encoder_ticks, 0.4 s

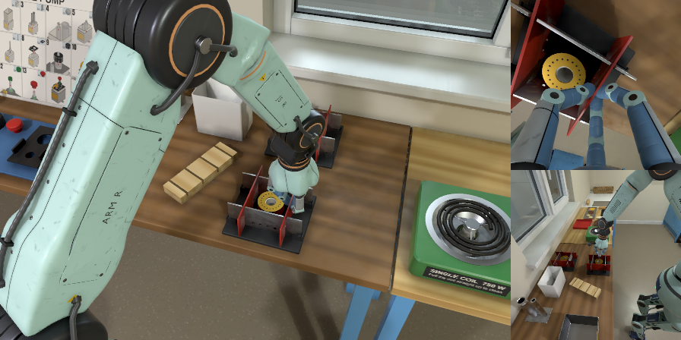R joints 0 28 111 10 26 57, 478 17 886, 13 7 -99, 41 -91 -1, 0, tips 0 -9 146, 5 4 145, -6 4 145. Torso joints 277. Base. Camera -11 -336 1624, 50 47 -73, 67 -74 -2
2050,2367,3312,2160,2344,2698,0,0,-9,146,5,4,145,-6,4,145,277,0,0,2048

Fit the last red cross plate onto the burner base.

2050,2367,3312,2160,2344,2698,9,0,-16,146,11,7,146,-11,7,146,277,0,0,2048
